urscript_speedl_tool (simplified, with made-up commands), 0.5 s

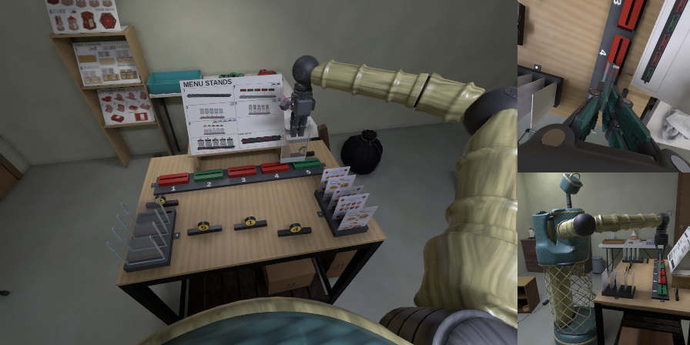R 150 478 729, 0 100 0, -17 0 99, 7. Base. Head -19 44. Camera 672, 0 69 72, 100 0 0

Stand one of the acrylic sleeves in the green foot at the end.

speedl(in_tool([-0.143, 0.038, 0.021, 0.00, 0.00, 0.00]), a=5)
rq_move(255)
set_base([0.000, 0.000, 0.000])
set_head([0.00, 0.00])
